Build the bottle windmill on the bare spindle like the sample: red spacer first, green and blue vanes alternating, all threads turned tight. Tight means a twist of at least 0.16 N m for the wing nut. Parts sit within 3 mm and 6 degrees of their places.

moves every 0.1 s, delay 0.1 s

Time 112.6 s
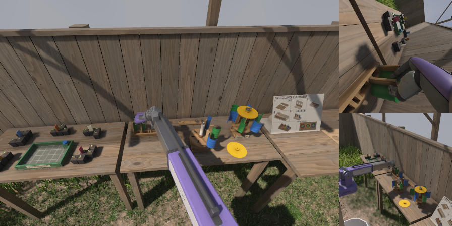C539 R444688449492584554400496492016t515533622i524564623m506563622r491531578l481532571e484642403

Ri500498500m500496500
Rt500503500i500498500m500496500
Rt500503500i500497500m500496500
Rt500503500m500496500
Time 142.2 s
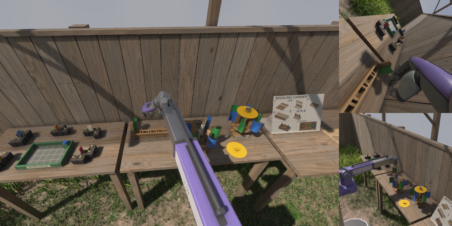C539 R455670447498593536400498499023t515529622i524566623m507567623r492531578l482532570e491622408

R447514502498496502500
R449518501497496501500
R454521501498497501500
R466523500499497501500
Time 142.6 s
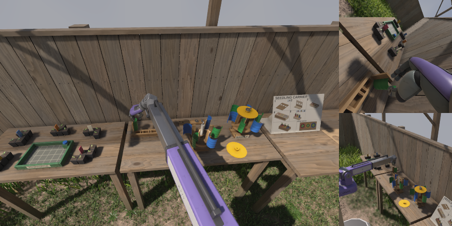C539 R434677448495595532400497494023t515529622i524566623m507567623r492531578l482532570e473629413

R480524499499498501500
R493520499
R499515499
R501510498
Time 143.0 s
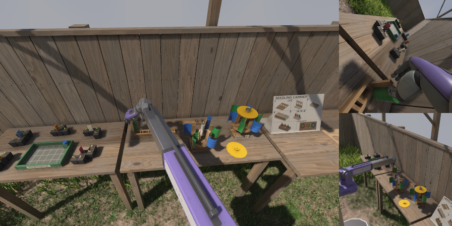C539 R428685448494595531400496492023t515529622i524566623m507567623r492531578l482532570e469635415

R501506499
hold
hold
hold
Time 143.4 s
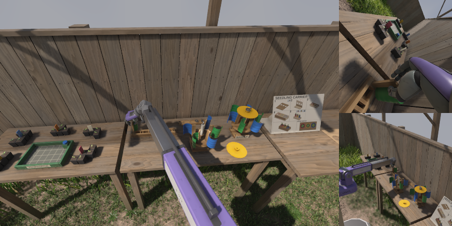C539 R428688448494595531400496492023t515529622i524566623m507567623r492531578l482532570e469638415

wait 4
R502498499
hold
hold
hold
Rt500504500i500498501m499496500
Rt500506500i500497500m499494500
Ri500496500
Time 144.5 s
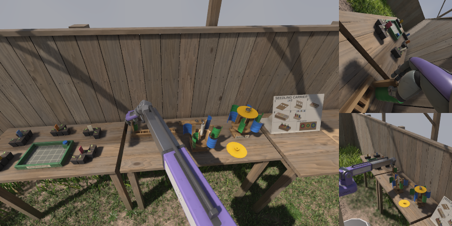C539 R428688448494595531400496492020t515530622i524566623m506565623r492531578l482532570e469638415

Rt500506500i500494499m500495500
Rt500505500m500495500
Rt500505500m500495500
Rt500505500m500495500
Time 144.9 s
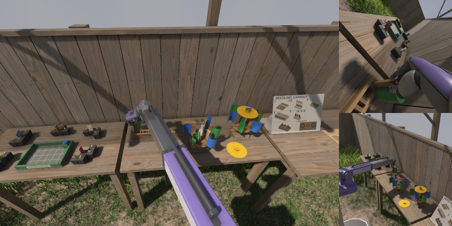C539 R428688448494595531400496492007t515537622i524560622m506558623r492531578l482532570e469638415

Rt500500499m500499500
Rm500500499
hold
hold
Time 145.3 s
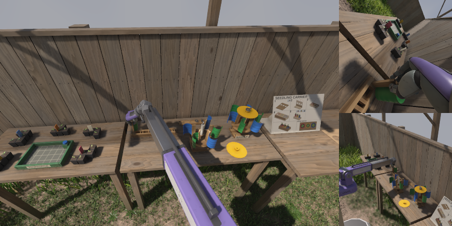C539 R428688448494595531400496492007t515536622i524559622m506558623r492531578l482532570e469638415

Rt500503499i499503500m500498499
Rt501509497i499500500m500495498r500499497l501500499
Rt502514495i499497499m500492497r500499496l501499496
Rt502515494i499495499m499491496l502499496
Rt501513495m499490496r500499496l502499496
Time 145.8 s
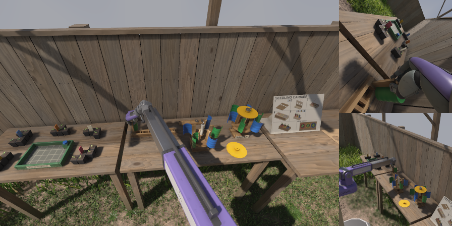C539 R428688448494595531400496492005t515539621i523559622m507558623r492531577l482532569e469638415

Rt501512495r500499496l502500496
Rr500499496l501499496
Rr500499496l501499496
R502497499r500499496l500499496
R502487499
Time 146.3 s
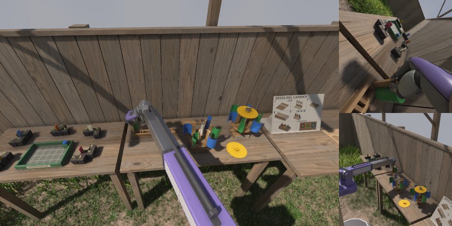C539 R428688448494595531400496492004t515539621i523559622m506558623r492529571l484530561e469638415

R502476500r500499496
R507473501500499500500r500499496l500501499
R515477502500498500500
R530478504500496499500t500512495r500500496l500501499
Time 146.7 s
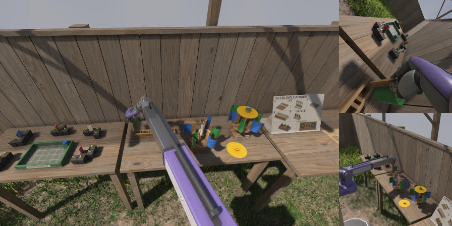C539 R431679448493595531401496490004t516539621i523559622m506557623r492528567l483530558e471630415

R543477506501494499500
R553477507501493500500
R557477506500492500500
R558478504500492499500
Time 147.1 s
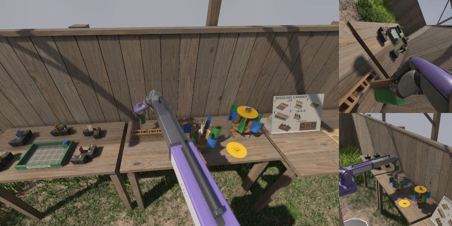C539 R447671451491594532402497483004t516539621i523559622m506557623r492528565l483531557e483624418

R558480502500492499500
R559481500501492499500
R560483498500492499500
R561484497500491499500
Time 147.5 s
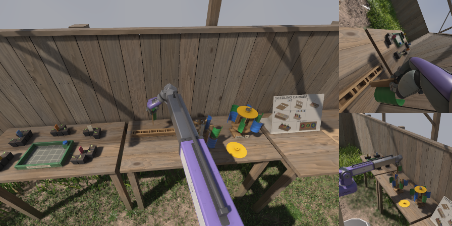C539 R473663451488594531405498470004t516539621i523559622m506557623r492528565l483531557e508616422

R561485495500491499500
R560487493501491499500t499511495r500501498l501500500
R560490491501491499500
R560492488500491499500
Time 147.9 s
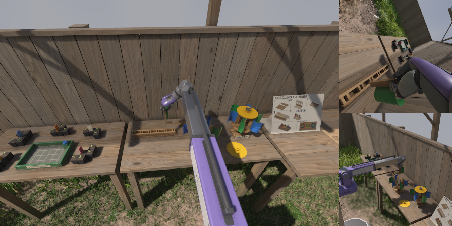C539 R494658449485594531408499460004t516539621i523559622m506557623r492529565l483531557e524612423

R560493486500491498500
R559495484500491498500
R558498482500491499500
R558501479500491499500
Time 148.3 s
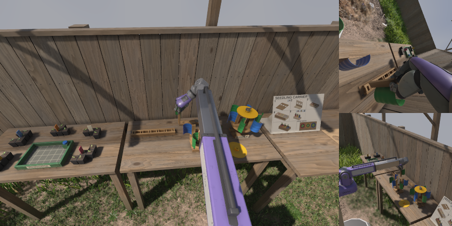C539 R520656443482594529415501447004t516539621i523559622m506556623r493529565l484531557e549610420

R556503477500491499500t498511496r499500498
R549504477500492499500
R540506479500493499500
R529506483500494498500
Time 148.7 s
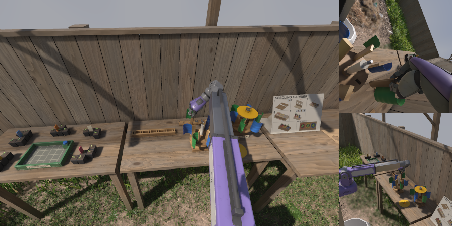C539 R538658435480594528421501439004t515539621i523559622m506556623r492529564l483531556e562610416

R518506488500496499500
R509506493500498499500
R503506497
hold
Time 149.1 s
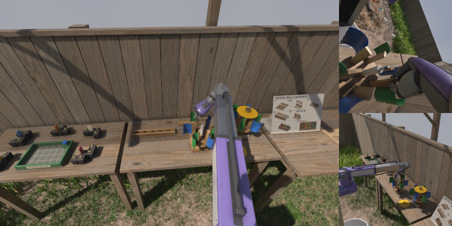C539 R545660431479594528424502435004t515539621i523559622m506556623r492529564l483531556e569613413

hold
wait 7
R500500499
hold
hold
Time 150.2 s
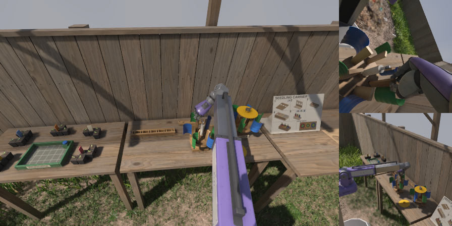C539 R545661431480594527424502435004t515539621i523559622m506556623r492529564l483531556e568614413

hold
R500499499500499501500
R500499499499498502500t497510496i500496499l500500501
R500501499498498502500
R500503499
